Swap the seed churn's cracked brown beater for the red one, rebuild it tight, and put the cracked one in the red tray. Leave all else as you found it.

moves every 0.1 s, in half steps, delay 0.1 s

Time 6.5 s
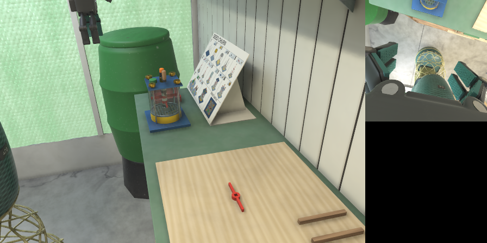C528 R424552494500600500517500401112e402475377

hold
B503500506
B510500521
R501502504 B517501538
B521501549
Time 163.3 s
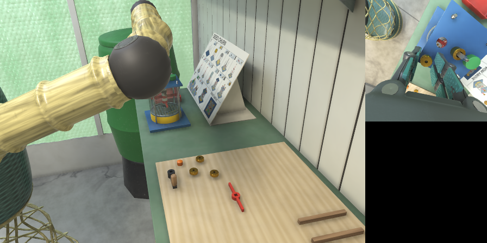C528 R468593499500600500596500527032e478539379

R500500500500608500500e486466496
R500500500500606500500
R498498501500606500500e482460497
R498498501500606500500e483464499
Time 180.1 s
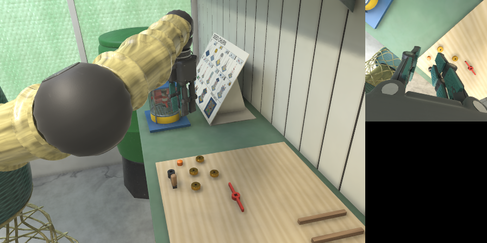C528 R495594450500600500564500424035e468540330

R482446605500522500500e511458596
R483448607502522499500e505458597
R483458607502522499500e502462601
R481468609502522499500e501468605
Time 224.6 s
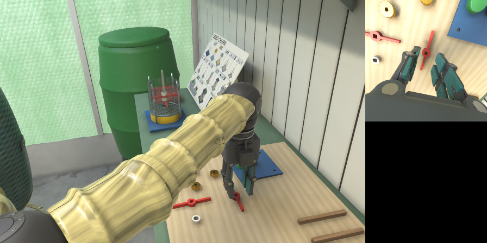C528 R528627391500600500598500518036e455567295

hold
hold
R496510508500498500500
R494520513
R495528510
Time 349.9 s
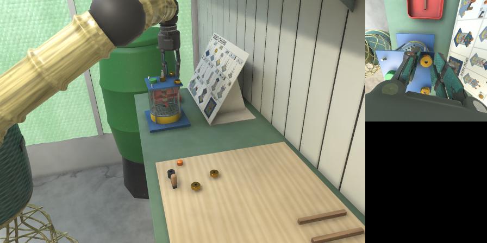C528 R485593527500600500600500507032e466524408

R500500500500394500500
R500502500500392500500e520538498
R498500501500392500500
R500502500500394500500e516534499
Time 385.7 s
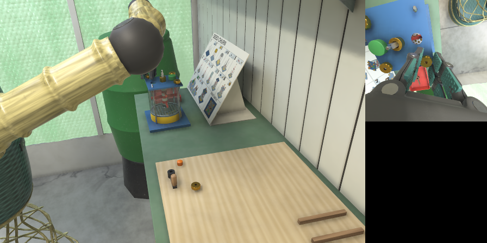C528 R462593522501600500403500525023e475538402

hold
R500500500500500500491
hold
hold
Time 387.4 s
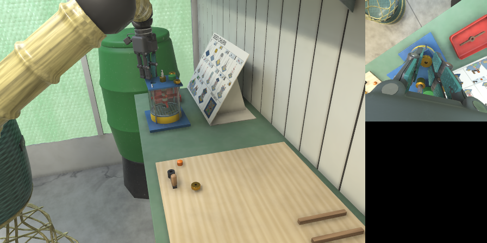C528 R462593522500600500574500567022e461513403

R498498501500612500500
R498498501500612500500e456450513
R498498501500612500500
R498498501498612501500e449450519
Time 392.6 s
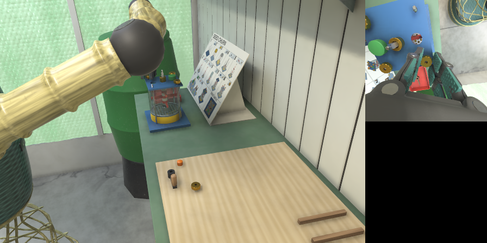C528 R462593522500600500403500525023e475539402

hold
hold
R500500500500544500492
R500500500500588500500e487468498
R500500500500606500500e485466499
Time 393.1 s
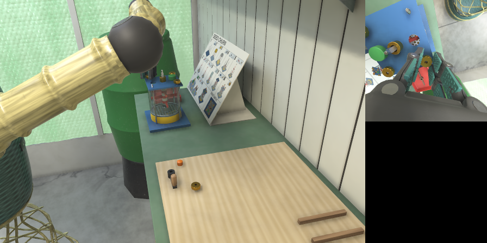C528 R462593522500600500411500546022e474537402

R500500500500608500500e483462499
R500500500500608500500e481460500
R500500500498606501500
R500500500498606501500e476458504
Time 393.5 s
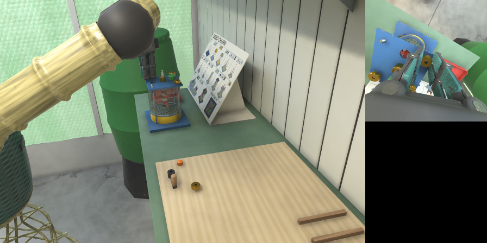C528 R462593522500600500471500596022e471529401

R500500500498606501500
R500500500498608501500e472456505
R500500500497610499500e470456506
R500500500497612499500
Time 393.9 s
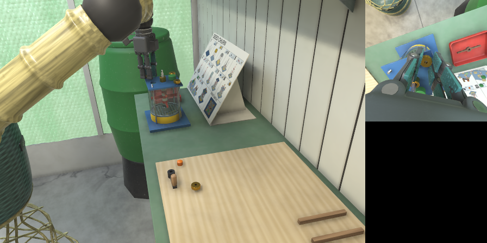C528 R462593522500600500557500582022e464518402

R498500501498612501500e461448511
R498500501498612501500e461450511
R498500501498612501500
R498500501498612501500e453450518
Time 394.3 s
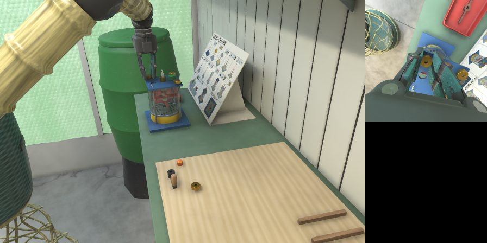C528 R462593522500600500597500523022e458509404

R498500501498612501500
R498500501498612501500e448452521
R498500501498612501500
R498500501498612501500e439452526
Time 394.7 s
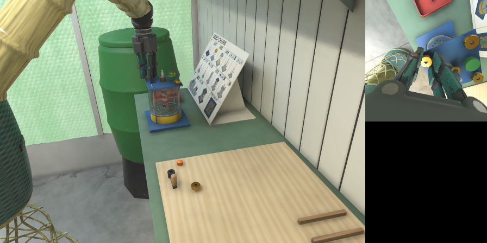C528 R462593522500600500582500443022e447499408

R498500501500612500500
R498500501500612500500e431456533
R496500501498612501500
R496500501498612501500e425464542
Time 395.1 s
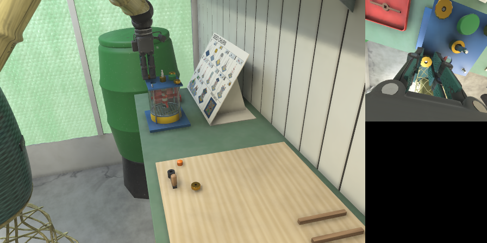C528 R462593521500600501502501400022e429486416

R496500501498612501500
R496500501498612501500e421472549
R496500501498610501510
R497500503498582501500
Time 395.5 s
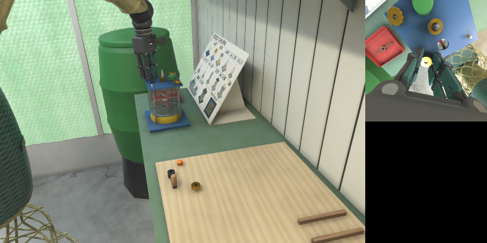C528 R462593521500600501434501425022e417481423

R499500503499538498500
hold
hold
R500498500498470501500e528506482
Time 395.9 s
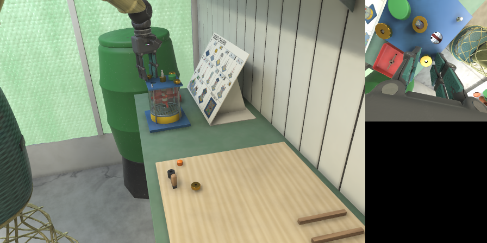C528 R462593522501600501416501445032e408479429

R498498501498426501500
R502500499500396500500
R501500497500388500500e582528450
R500500500500388500500
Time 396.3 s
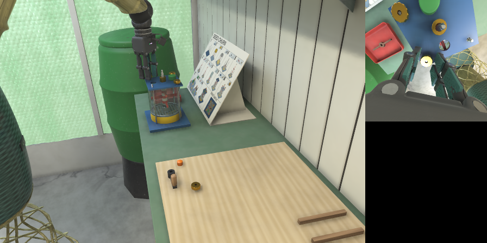C528 R462593522500600500459500409032e418482423

R500500500500388500500
R500500500500388500500e573540461
R500500500500388500500
R502502499500388500500e570548469
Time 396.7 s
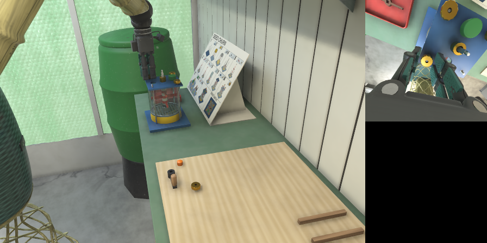C528 R462593522500600500541500409032e435489413

R500502500500390500500
R498500501500390500500e561552475
R498500501500388500500
R500502500500388500500e553554481
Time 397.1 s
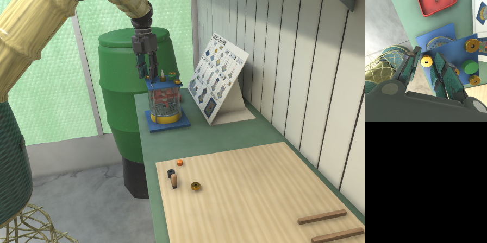C528 R462593522500600500598500479032e451503406

R500500500500388500500
R500500500500388500500e544552487
R500500500500388500500
R500502500500388500500e539552491
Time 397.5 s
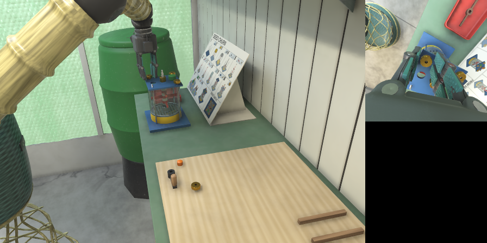C528 R462593522500600500587500550032e459511404

R500500500500388500500
R500502500500390500500e532550496
R498500501500392500500
R500502500500394500500e527546498
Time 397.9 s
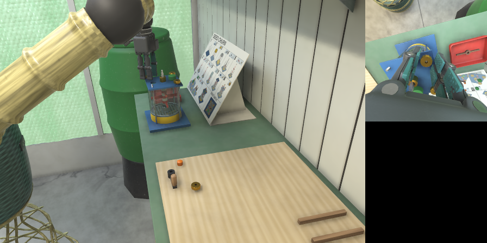C528 R462593522500600500522500598032e466521402

R500500500499394498500
R500500500500394500500e523544499
R498500501500394500500
R500502500500394500500e519542500
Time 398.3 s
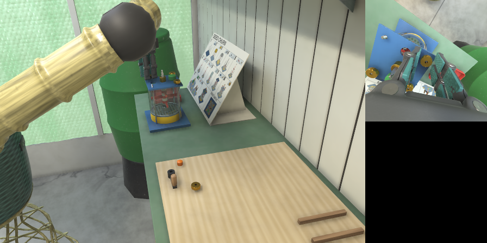C528 R462593522500600500446500584032e471530402

R498500501500392500500
R500500500500406500500e515534499
R500500500500446500500
hold
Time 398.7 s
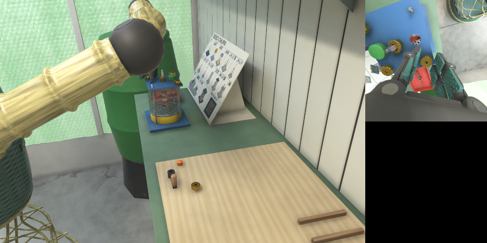C528 R462593522500600500404500528032e475538402

R498500501
R498500501500500500485
hold
hold
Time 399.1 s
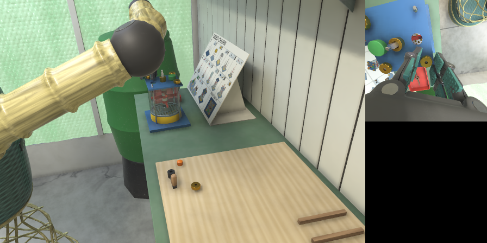C528 R462593522500600500403500525023e475539402

hold
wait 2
R500500500500544500492e494486500
R500500500500590500500e489472497
R500500500500606500500
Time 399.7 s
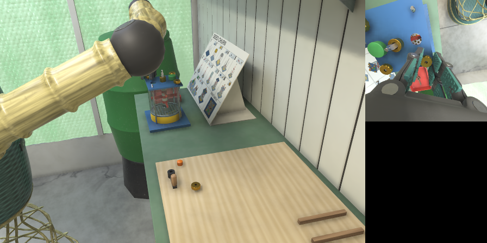C528 R462593522500600500407500537022e475538402

R500500500500606500500e483462499
R500500500498608501500
R500500500498608501500e480460502
R500500500500606500500
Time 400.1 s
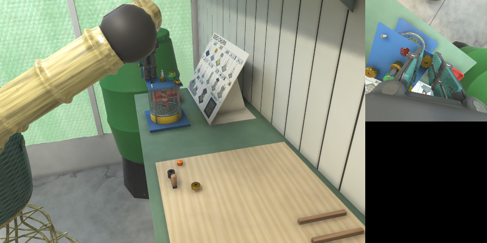C528 R462593522500600500461500592022e471530402

R500500500499606498500e475456502
R500500500498608501500
R500500500498610501500e470454506
R500500500498612501500
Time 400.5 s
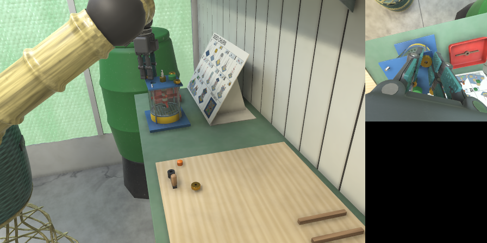C528 R462593522500600500539500592022e466521402

R498500501498612501500e463450510
R498500501498612501500e461452511
R498500501498612501500e458452514
R498500501498612501500
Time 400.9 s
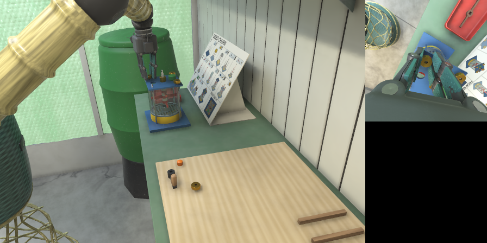C528 R462593522499600501594500533022e458510403

R498500501498612501500e452448520
R498500501498612501500
R498500501498612501500e445452525
R498500501498612501500
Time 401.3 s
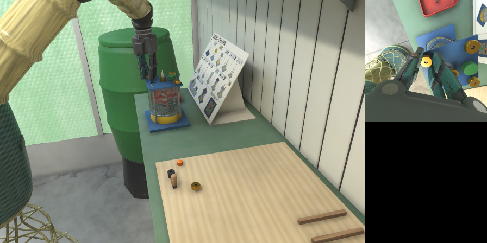C528 R462593522500600501582501443022e445497408

R498500501498612501500e436454530
R498500501498612501500
R496500501498612501500e430458536
R496500501500612500500
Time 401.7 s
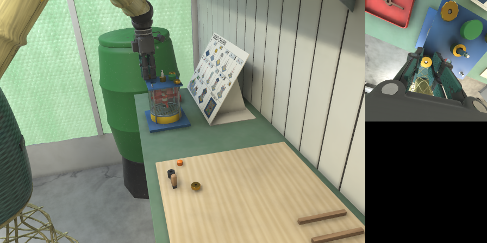C528 R462593521500600501523501403022e435489413

R496500501500612500500
R496500501498612501500e423470547
R496500501498610501510
R496500501498582501500
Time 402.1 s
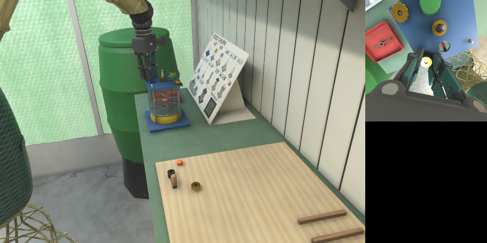C528 R462594521500600501443501418022e419482422

R499498503500538500500
hold
R501500497500500500500
R498500501497470499500e523508486
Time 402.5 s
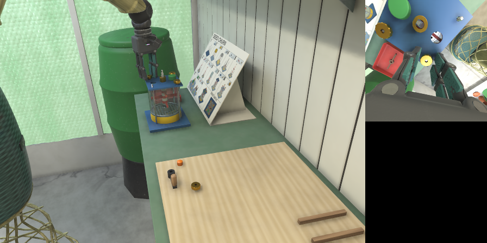C528 R462593522500600501416500445032e411480428

R497500503499426498500
R504500499500396500500
R503500495500388500500e581528452
R500500500500388500500
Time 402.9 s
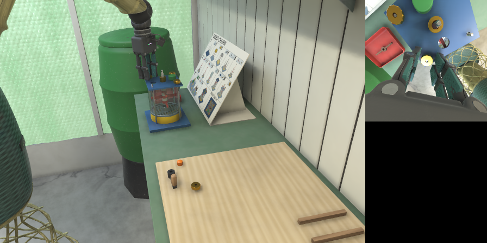C528 R462593521500600500459500409032e424484419

R498500501500388500500e577540460
R500500500500388500500
R502500499500390500500e571546466
R500500500500390500500
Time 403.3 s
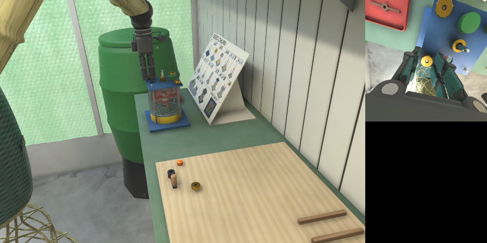C528 R462593522500600500531500405032e436490413

R500502500500388500500e563550473
R500502500500388500500
R500500500500388500500e556554479
R498500501500388500500
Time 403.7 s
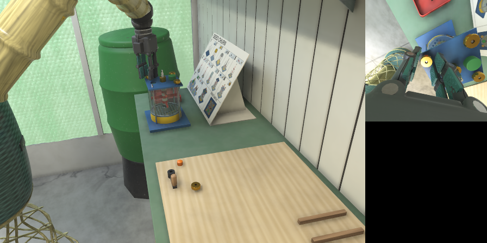C528 R462593522500600500591500459032e449501407

R500502500500388500500e546552487
R500500500500388500500e544552487
R500500500500388500500
R500502500500390500500e535550492
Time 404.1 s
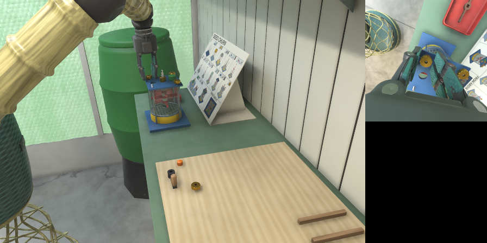C528 R462593522500600500591501541032e460512403

R498502501500390500500
R498502501500390500500e532550494
R498500501500390500500
R500500500500392500500e526546496
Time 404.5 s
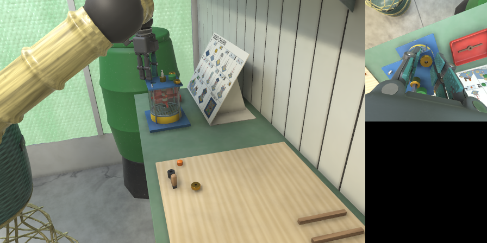C528 R462593522500600500532501595032e467522402

R500500500502394499500
R500502500500394500500e521542499
R500500500499394498500e520542502
R500500500499394498500
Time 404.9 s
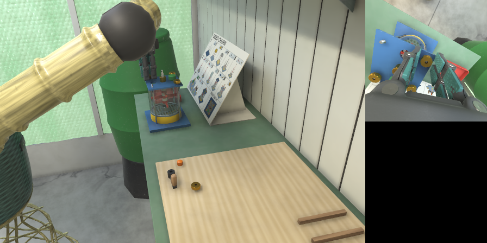C528 R462593522500600500454500589032e472531401

R500500500500394500500e517538501
R498500501500406500500
R500502500500446500500
hold
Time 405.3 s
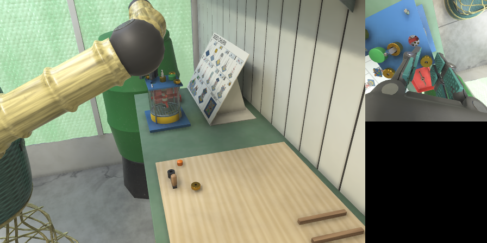C528 R462593522500600500404500528032e475540402

R498498501500498500500
R500500500500500500468
hold
hold
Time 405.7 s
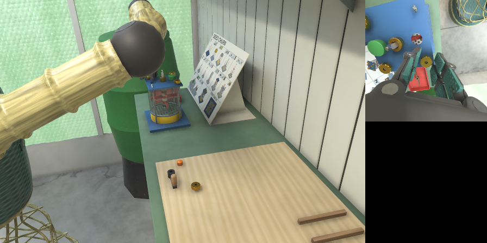C528 R462593522500600500403500525023e475540402

hold
hold
hold
R500500500500544500500e496490499
R500500500500588500500e489476499
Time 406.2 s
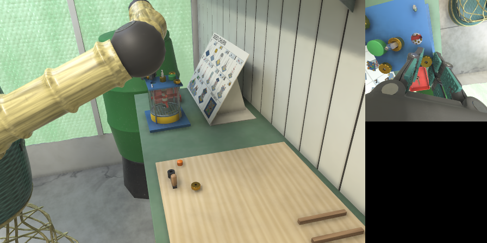C528 R462593522500600500404500528022e475539402

R500500500500606500500
R500500500500608500500e483462499
R500500500500608500500
R500500500498606501500e481460500
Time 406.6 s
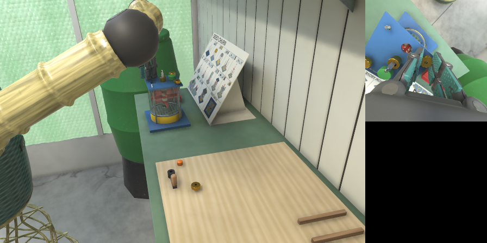C528 R462593522500600500443500582022e472533401

R500500500498606501500
R500500500500606500500e477460501
R500500500500608500500
R500500500500608500500e472456505
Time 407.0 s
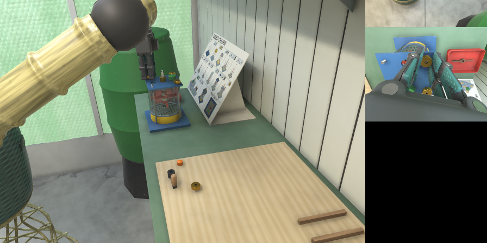C528 R462594522500600500519500598022e468524402

R500500500500606500500
R500498500500606500500e468454506
R498498501498606501500
R498498501498606501500e463454510
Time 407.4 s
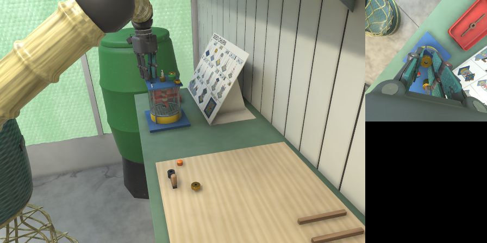C528 R462594522500600500584500555022e462514403

R498498501498606501500
R498498501498606501500e458454514
R498498501498606501500
R498498501500604500500
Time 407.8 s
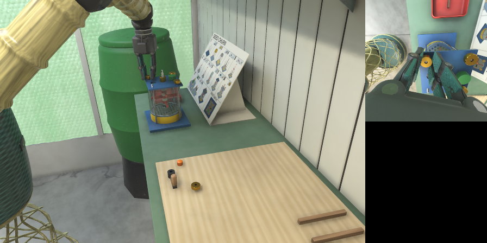C528 R462594522500600500598500479022e453504405

R498498501500586500500e459462516
R498498501500566500500
R498498501500556500500
R498498501500552500500
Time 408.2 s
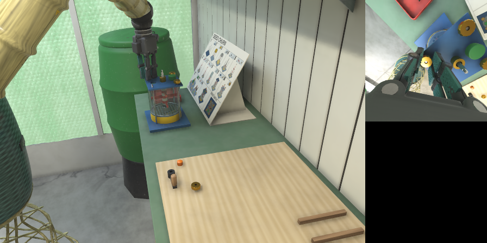C528 R462594522500600500565500424022e444496409

R498498501500540500500
R498498501500528500500e489492506
R500500500500488500500
hold
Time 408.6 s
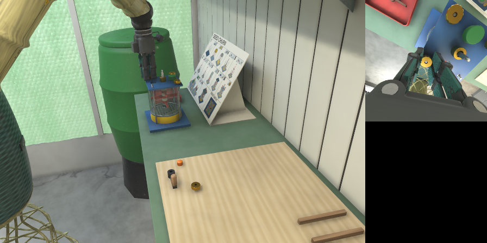C528 R462594521500600500540500408022e439492411

hold
hold
hold
R500500500500512500500
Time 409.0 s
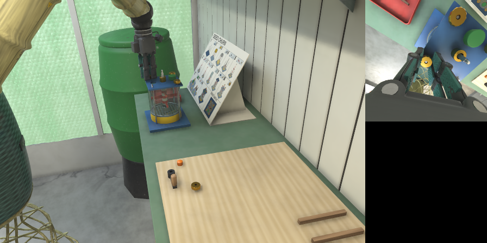C528 R462594521500600500548500412022e441493411

R500500500500524500500
R498500501500530500500
R498498501500532500500
R498498501500534500500
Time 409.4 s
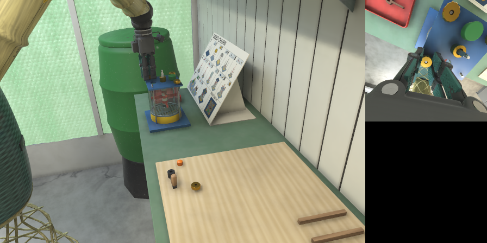C528 R462594521500600500533500406022e438491412

R498498501500534500500
R498498501501532502500
R498498501501530502500
R498498501500520500500
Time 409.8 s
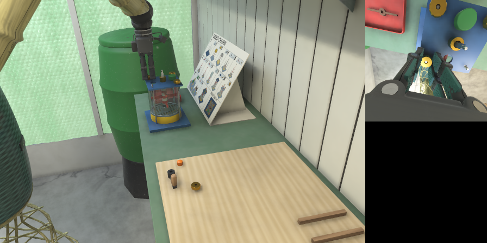C528 R462594521500600500507500400022e432488415

hold
hold
R498498501500502500513
hold
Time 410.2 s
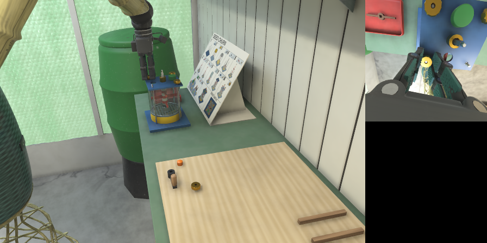C528 R462594521500600500504500400023e431487415

hold
hold
R500498500
R500482500
R500462500e498494488
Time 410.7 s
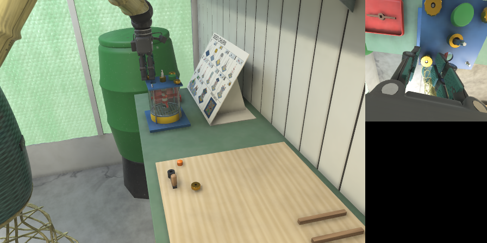C528 R462593522500600500504500400035e431487415

R501442496e496490480
R504434486500498500500
R511450465500488500500
R520474439500474500500
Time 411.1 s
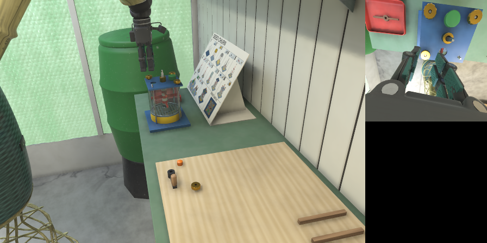C528 R463583520500600500504500400035e430485411

R531492414500464500500e536504412
R538498397498458501500
R538500391498454501500
R536500393498452501500e535518389
